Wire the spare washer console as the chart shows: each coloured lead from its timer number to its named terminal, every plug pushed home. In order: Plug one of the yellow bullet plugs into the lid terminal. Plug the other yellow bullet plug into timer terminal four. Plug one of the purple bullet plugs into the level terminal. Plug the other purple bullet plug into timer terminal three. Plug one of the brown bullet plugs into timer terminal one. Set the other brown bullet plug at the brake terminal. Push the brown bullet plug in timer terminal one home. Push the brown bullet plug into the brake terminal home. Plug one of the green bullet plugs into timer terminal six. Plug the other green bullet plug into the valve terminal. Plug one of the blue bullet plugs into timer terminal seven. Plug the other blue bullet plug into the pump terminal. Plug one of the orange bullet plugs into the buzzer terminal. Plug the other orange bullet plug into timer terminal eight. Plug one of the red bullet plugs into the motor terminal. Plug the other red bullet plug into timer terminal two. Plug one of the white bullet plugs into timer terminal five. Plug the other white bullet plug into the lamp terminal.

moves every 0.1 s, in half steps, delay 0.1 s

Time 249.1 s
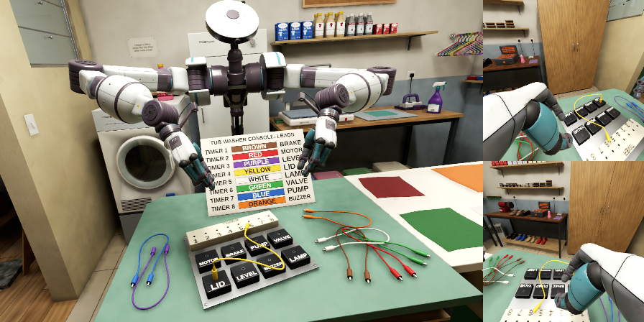C521 R470580424550587505511500401014t522534653i523583655m509554593e350504513 L541580437450586495489500599017t522468653i523416655m509446593e647530548

hold
hold
L498502500
L496504494
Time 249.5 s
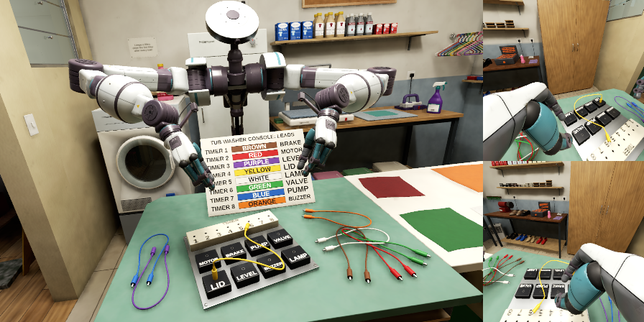C521 R470580424550587505511500401014t522534653i523583655m509554593e350504513 L541580437450586495489500599017t522468653i523416655m509446593e647530548

L491506485
L483510477502500502500
L476512469e480498467
L470516462502500502500e474494459
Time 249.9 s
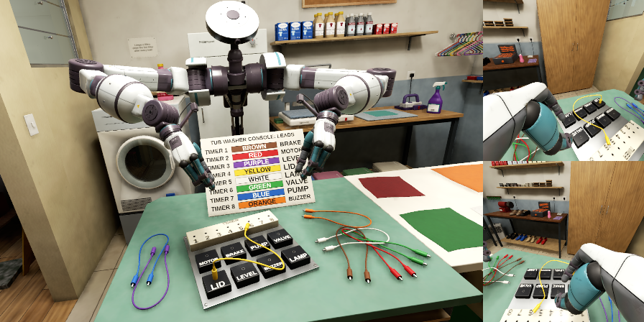C521 R470580424550587505511500401014t522534653i523583655m509554593e350504513 L538582433449586495489499599017t522468653i523416655m509446593e645531545

L462516456502500504500e469496452
L457524452504500504500e461502446
L453520445e455500441
L447522441502500502500e449498437
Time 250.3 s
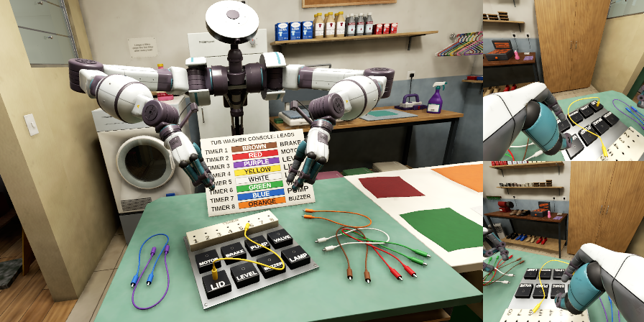C521 R470580424550587505511500401014t522534653i523583655m509554593e350504513 L530586423447585498490496599017t522468653i523416655m509446593e638531535

L443526439502500502500e443498435
L439524439502500502500e439496435
L435522438e435494436
L433524440e429494436
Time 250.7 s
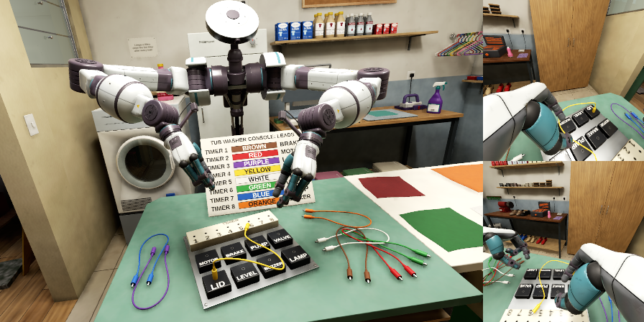C521 R470580424550587506511500401014t522534653i523583655m509554593e350504513 L517591410446584500491494599017t522468653i523416655m509446593e626530521

L431520440498498500500e427492440
L431518442e425492444
L431516444e423492448
L433510446496498500500e422490452
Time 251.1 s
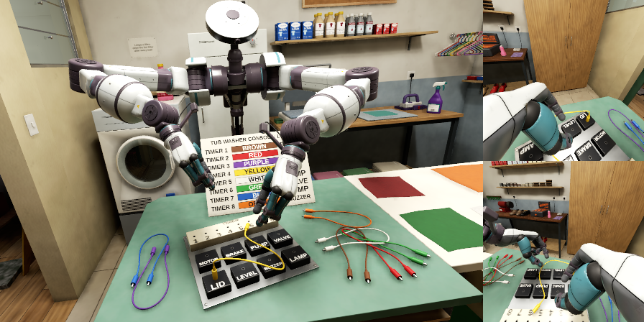C521 R470580424550587506511500401014t522534653i523583655m509554593e350504513 L502596397445584500490494599017t522468653i523416655m509446593e610528507

L434510452e426490458
L438508457496500498500e430490462
L444504461494500498500e434490466
L450500465494498498500e441490473
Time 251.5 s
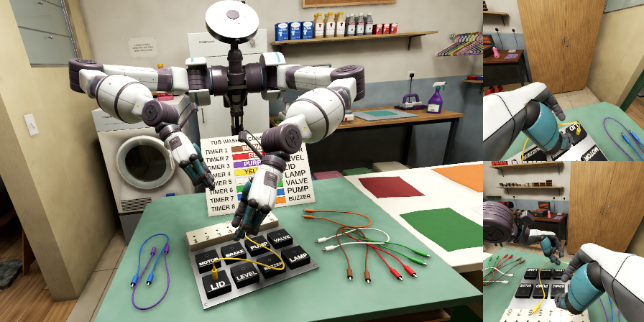C521 R470580424550587506511500401014t522534653i523583655m509554593e350504513 L487598386446584498490496599017t522468653i523416655m509446593e590526496

R500498500 L456494470494498498500e447490479
L463500476e453494483
L469498480496500500500e463494488
L477500487496500500500e472496491
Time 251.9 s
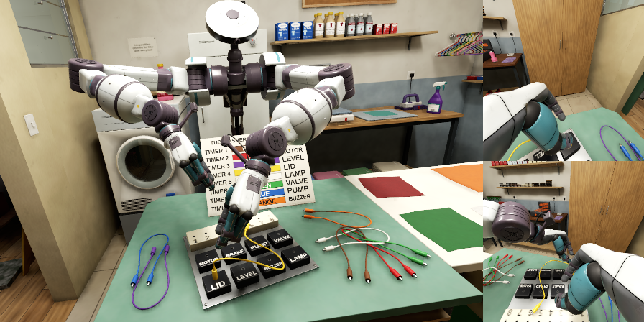C521 R470580424550587505511500401014t522534653i523583655m509554593e350504514 L479597381447585496490498599017t522468653i523416655m509446593e582524493

L484500491e482498493
hold
hold
hold
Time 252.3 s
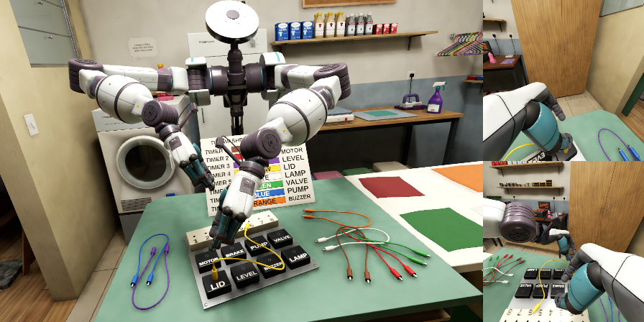C521 R470580424550587506511500401014t522534653i523583655m509554593e350504513 L477597379447585495490500599017t522468653i523416655m509446593e578524492

L500500500
hold
L500508500
L500520500t500494499i501506499m500500499
L500542500t500499500i500501500m500499500
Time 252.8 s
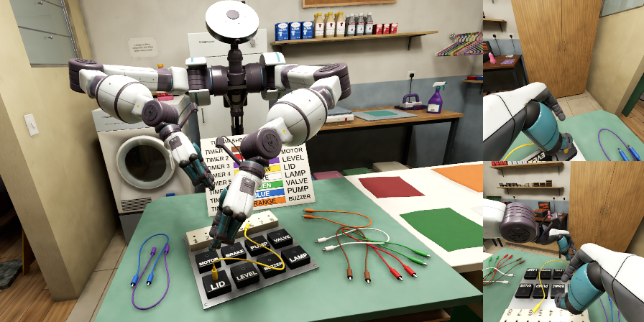C521 R470580424550587505511500401014t522534653i523583655m509554593e350504513 L477598379447585495490500599017t522468653i523416655m509446593e578524492

L500566500t500497499i500503499e488534497
L500576500t500489498i501510498m500500497e484540497
L500570498t500500501i500501500m500500501e486540499
L500556500t501495499i501505499m500500499e488534501
